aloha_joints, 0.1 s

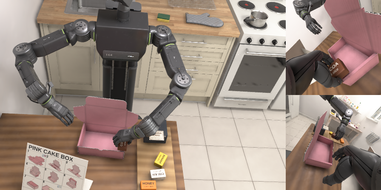R joints 63 63 -60 96 108 -72 -35, 493 -251 1023, -16 7 -98, 42 91 0, 60, tips 12 3 105, 17 75 105, 3 75 105, -10 76 102, -23 78 91. L joints 77 21 -86 61 117 -67 -68, 570 32 953, -5 -4 -100, 13 99 -5, 39, tips 11 -13 104, 17 -65 105, 3 -65 105, -11 -65 102, -23 -65 92. Torso joints 770. Base. Camera 1398 -13 2148, -69 9 -72, 2 99 10
[1.340, 0.375, -1.494, 1.061, 2.039, -1.165, -1.180, 0.49, 0.011, -0.013, 0.104, 0.017, -0.065, 0.105, 0.003, -0.065, 0.105, -0.011, -0.065, 0.102, -0.023, -0.065, 0.092, 1.095, 1.099, -1.044, 1.678, 1.878, -1.253, -0.619, 0.74, 0.012, 0.003, 0.105, 0.017, 0.075, 0.105, 0.003, 0.075, 0.105, -0.010, 0.076, 0.102, -0.023, 0.078, 0.091, 0.770, 0.000, 0.000, 0.000]

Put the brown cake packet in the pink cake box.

[1.321, 0.286, -1.513, 1.116, 1.980, -1.071, -1.055, 0.30, 0.012, -0.031, 0.100, 0.017, -0.054, 0.103, 0.003, -0.061, 0.104, -0.010, -0.063, 0.102, -0.023, -0.064, 0.092, 1.095, 1.099, -1.044, 1.677, 1.878, -1.253, -0.620, 0.74, 0.012, 0.003, 0.105, 0.017, 0.075, 0.105, 0.003, 0.075, 0.105, -0.010, 0.076, 0.102, -0.023, 0.078, 0.091, 0.770, 0.000, 0.000, 0.000]
